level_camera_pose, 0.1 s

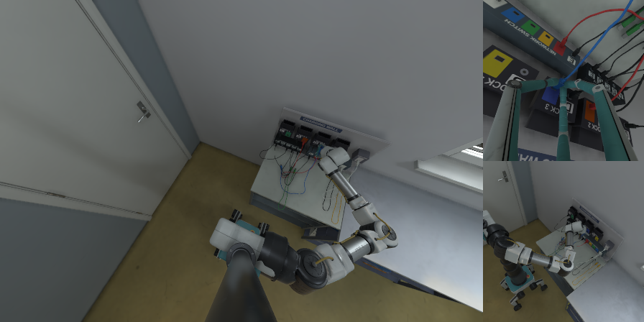R 525 969 529, 13 81 57, -96 -5 29, 4, tips 0 -17 197, 2 3 199, -5 2 200. Base. Camera 1942, 0 91 42, 100 1 0
R631742382513581557404495529004t500500500i500500500m500500500 B500500500

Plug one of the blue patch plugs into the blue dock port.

R632742383513581557404494529058t500532486i457473469m545475469
